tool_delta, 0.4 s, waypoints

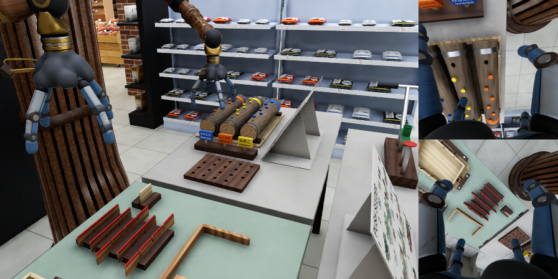R -325 281 707, 0 100 0, 48 0 87, 195, tips 0 -110 179, 109 0 179, 0 109 179, -109 0 179. L 11 460 1467, 0 100 0, -97 0 -25, 174, tips 0 96 179, 146 0 158, 0 -98 179, -146 0 157. Base. Camera 621, -1 41 91, 100 2 0

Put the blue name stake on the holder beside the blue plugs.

R500500500500500500500 L526512501500499533475t500490500i500500500m500518500r500500500 B500500500
